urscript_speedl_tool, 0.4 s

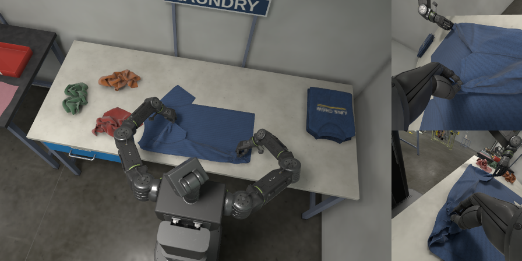R 300 1627 664, -5 95 -30, -98 1 18, 0, tips 17 42 102, 19 52 107, 4 44 105, -10 40 102, -24 42 92. L -118 1604 878, 2 100 9, -98 0 18, 0, tips 14 -45 99, 20 -53 106, 2 -47 104, -10 -43 102, -24 -45 92. Base. Camera 2467, 2 89 45, 100 -2 0

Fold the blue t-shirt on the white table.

speedl(in_tool([-0.021, 0.000, 0.027, 0.00, 0.08, 0.00]), a=5) # right
rq_move(255) # right
set_thumb([0.000, 0.000, 0.000]) # right
set_index([0.000, 0.000, 0.000]) # right
set_middle([0.000, 0.000, 0.000]) # right
set_ring([0.000, 0.000, 0.000]) # right
set_little([0.000, 0.000, 0.000]) # right
speedl(in_tool([-0.023, 0.001, 0.083, -0.02, -0.07, 0.01]), a=5) # left
rq_move(255) # left
set_thumb([0.000, 0.000, 0.000]) # left
set_index([0.000, 0.000, 0.000]) # left
set_middle([0.000, 0.000, 0.000]) # left
set_ring([0.000, 0.000, 0.000]) # left
set_little([0.000, 0.000, 0.000]) # left
set_base([0.000, 0.000, 0.000])
